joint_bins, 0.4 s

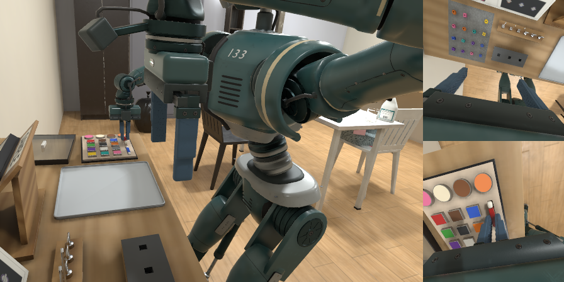R joints 84 99 -108 114 -99 68 -74, 294 -474 39, 0 1 -100, -100 -1 0, 9. L joints -20 112 42 122 118 -96 44, 333 316 309, 0 0 -100, 0 -100 0, 110. Torso joints 370. Base. Camera 428 661 455, -38 -86 -34, -92 37 9

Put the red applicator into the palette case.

125 125 125 125 126 122 130 0 128 128 128 128 128 128 128 255 128 128 128 128
